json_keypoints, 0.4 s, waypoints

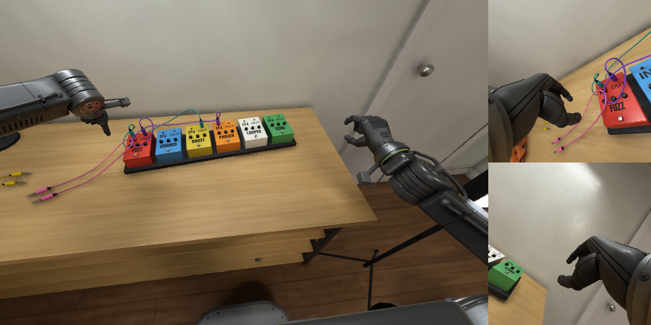R 501 -331 225, 79 8 -61, 61 6 79, 15, tips 13 20 104, 13 59 105, 5 36 62, -8 34 55, -18 33 50. L 628 352 191, 4 16 -99, -87 -48 -11, 15, tips 13 -20 104, 13 -59 105, 6 -36 62, -8 -34 55, -18 -33 50. Base. Head -6 49. Camera 130 -9 559, 65 -7 -76, -11 -99 0
{"right": {"points": [406.5, -340.3, 298.4, 490.5, -332.3, 211.2, 511.9, -330.2, 239.2], "thumb": [12.8, 19.6, 104.2], "index": [12.9, 59.1, 105.2], "middle": [5.4, 36.2, 62.0], "ring": [-8.2, 33.6, 55.4], "little": [-17.9, 32.8, 50.1]}, "left": {"points": [623.8, 332.6, 309.1, 613.0, 343.1, 188.8, 643.4, 360.0, 192.6], "thumb": [12.6, -19.7, 104.3], "index": [12.9, -58.5, 105.0], "middle": [5.6, -36.0, 62.5], "ring": [-8.2, -33.8, 55.2], "little": [-18.2, -33.3, 49.7]}, "base": [0.0, 0.0, 0.000], "head": [-0.112, 0.855]}

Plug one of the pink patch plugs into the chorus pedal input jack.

{"right": {"points": [406.6, -340.2, 298.4, 490.5, -332.3, 211.2, 512.0, -330.2, 239.2], "index": [12.8, 58.9, 105.1], "middle": [5.4, 35.7, 61.9], "ring": [-8.2, 33.3, 55.6], "little": [-17.7, 32.8, 50.2]}, "left": {"points": [589.9, 435.2, 262.7, 556.8, 493.4, 161.6, 589.2, 505.9, 164.2], "thumb": [12.7, -20.1, 104.4], "index": [12.8, -58.2, 105.0], "middle": [5.6, -36.1, 62.7], "ring": [-8.3, -33.8, 54.6], "little": [-18.1, -33.3, 49.8]}, "base": [0.1, 0.2, 0.000], "head": [-0.114, 0.854]}
